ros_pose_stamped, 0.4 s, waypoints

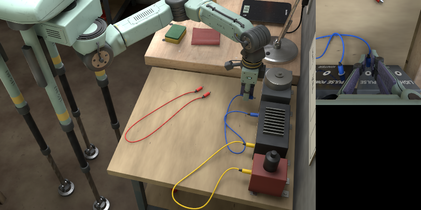R 762 122 57, 0 0 -100, -16 99 0, 11. Base. Camera 910 -767 968, -34 59 -74, 90 43 -8
pose: {position: {x: 0.7619, y: 0.1215, z: 0.0565}, orientation: {x: 0.081, y: -0.997, z: -0.001, w: 0.001}}
gripper: {position: 0.0113}
base: {forward: 0.0000, left: 0.0000, turn_left: 0.000}

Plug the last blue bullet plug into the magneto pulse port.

pose: {position: {x: 0.7742, y: 0.1228, z: 0.0569}, orientation: {x: 0.081, y: -0.997, z: -0.001, w: 0.001}}
gripper: {position: 0.0000}
base: {forward: -0.0003, left: 0.0000, turn_left: 0.000}
